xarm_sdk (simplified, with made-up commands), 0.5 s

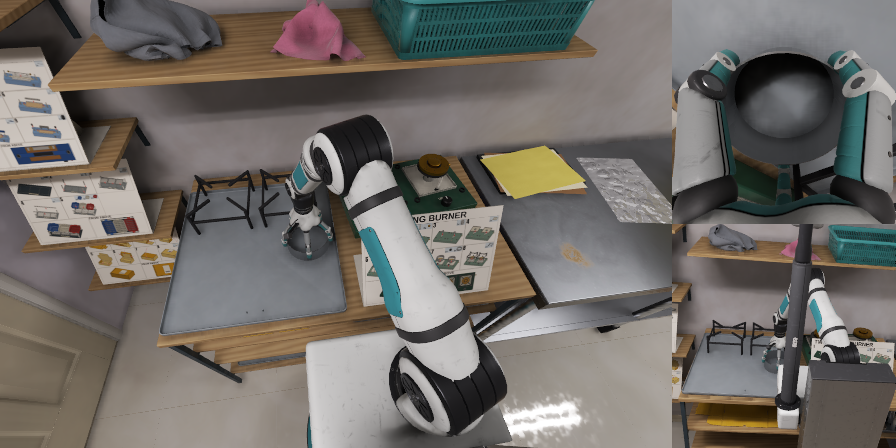R 596 199 54, 0 0 -100, 100 0 0, 151, tips 0 -84 147, 79 -26 147, 49 67 147, -49 67 148, -79 -26 147. Base. Camera 16 178 896, 59 -8 -81, -14 -99 0
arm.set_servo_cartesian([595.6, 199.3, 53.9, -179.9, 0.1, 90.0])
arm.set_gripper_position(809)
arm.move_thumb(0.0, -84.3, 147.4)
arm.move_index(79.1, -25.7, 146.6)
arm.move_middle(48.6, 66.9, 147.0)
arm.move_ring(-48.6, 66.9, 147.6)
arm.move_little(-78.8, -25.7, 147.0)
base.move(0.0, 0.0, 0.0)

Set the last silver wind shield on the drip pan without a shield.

arm.set_servo_cartesian([589.7, 198.9, 82.4, -179.8, 0.1, 90.0])
arm.set_gripper_position(729)
arm.move_thumb(0.0, -72.8, 150.1)
arm.move_index(60.3, -19.2, 150.3)
arm.move_middle(37.4, 50.9, 150.6)
arm.move_ring(-38.7, 53.1, 150.6)
arm.move_little(-61.0, -19.7, 150.0)
